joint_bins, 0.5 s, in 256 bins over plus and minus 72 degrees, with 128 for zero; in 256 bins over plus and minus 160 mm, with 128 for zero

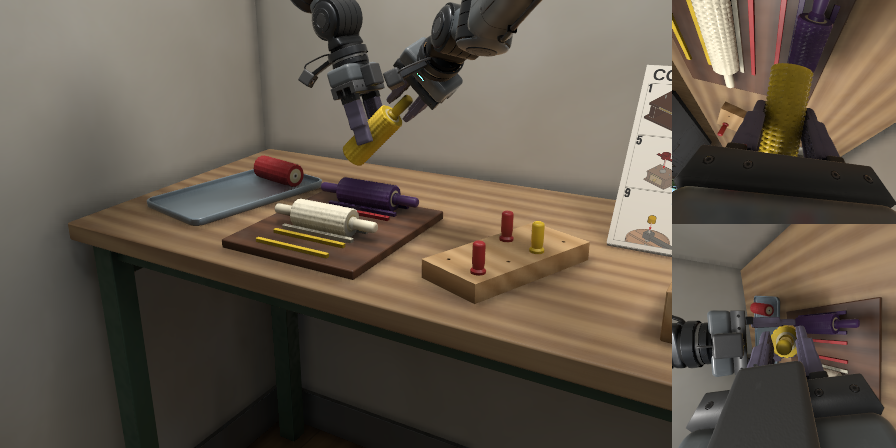R joints -22 1 -36 89 -11 -24 45, 264 131 212, 40 66 -63, 6 -71 -71, 31. L joints 10 45 -57 91 -49 -21 12, 257 189 154, -9 -38 -92, 100 -1 -10, 46. Torso joints 766. Base. Camera -809 -456 459, 77 53 -35, 55 -83 -3

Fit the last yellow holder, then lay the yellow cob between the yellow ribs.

122 136 132 146 125 119 132 85 128 128 128 128 128 128 129 99 128 128 128 128
